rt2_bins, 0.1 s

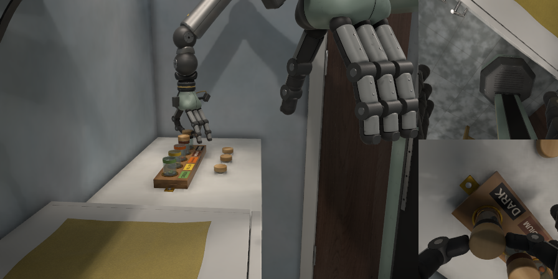R 281 -611 72, 0 0 -100, -35 94 0, 35, tips 0 -28 129, 23 78 145, 0 25 131, -23 79 144. L 432 219 290, 0 0 -100, 0 -100 0, 126, tips 0 76 145, 23 -74 147, 0 -74 147, -23 -74 147. Base. Camera 711 522 360, -40 -88 -25, -91 41 -2

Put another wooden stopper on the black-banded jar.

0 128 128 128 128 128 128 182 128 128 128 128 128 128 128 128 128 128 128 128 128 128 128 128 128 128 0 128 128 128 128 128 128 128 128 128 128 128 128 128 128 128
